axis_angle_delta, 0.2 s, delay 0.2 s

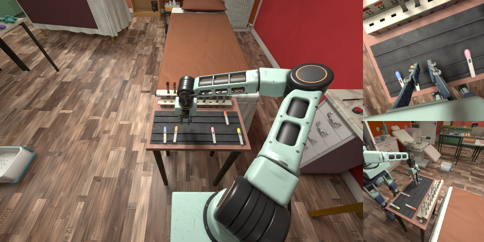R 483 117 70, 20 0 -98, -6 -100 -1, 27. Base. Camera -6 135 713, 61 0 -80, 0 -100 0

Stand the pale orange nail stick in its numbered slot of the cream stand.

position: -4.3 4.1 -0.9; rotation: 0.07 1.00 -0.05 18.6
base: 0.0 0.0 0.0
